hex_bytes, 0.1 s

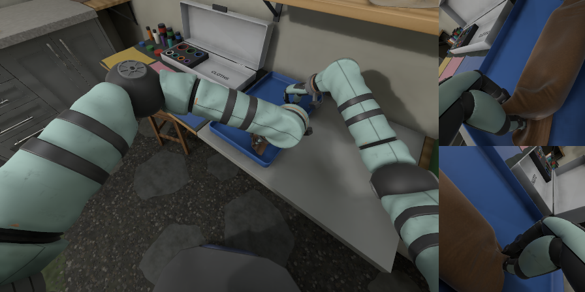R 249 431 465, 10 99 9, -67 0 75, 0, tips 11 34 104, 19 42 106, 6 38 103. L 106 433 310, 0 100 0, 34 0 -94, 1, tips 10 -29 105, 18 -41 105, 4 -43 106. Base. Head 9 41. Camera 456, -3 83 55, 100 4 0

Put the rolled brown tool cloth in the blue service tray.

800800800800800800FFF800800800800800800800800800800800800800800800FFF800800800800800800800800800800800800800800
